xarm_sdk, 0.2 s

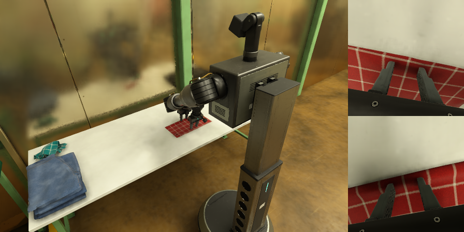R 629 3 21, 17 -1 -98, -2 -100 0, 41. L 489 6 23, 26 0 -97, 1 100 0, 42. Base. Camera -564 793 964, 73 -43 -54, -54 -84 -7
right.set_servo_cartesian([628.8, 3.2, 21.4, 179.7, -10.0, -0.8])
right.set_gripper_position(318)
left.set_servo_cartesian([488.8, 5.7, 22.5, 179.7, 14.8, 179.2])
left.set_gripper_position(324)
base.move(0.0, 0.0, 0.0)

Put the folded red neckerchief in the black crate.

right.set_servo_cartesian([628.9, 3.2, 14.2, 179.7, -10.1, -0.8])
left.set_servo_cartesian([489.0, 5.7, 15.3, 179.8, 14.9, 179.2])
